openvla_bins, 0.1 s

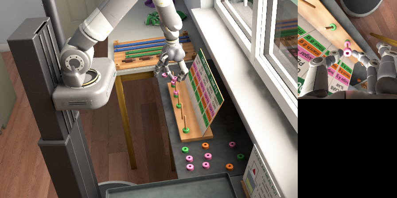R 126 -109 1804, 10 82 56, -76 -30 58, 23, tips 0 -24 175, 30 94 176, 0 22 178, -30 95 176. Camera 1083, -11 -82 -56

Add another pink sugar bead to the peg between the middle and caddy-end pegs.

129 132 131 128 128 128 14 128 128 128 128 128 128 128 128 128 128 128 128
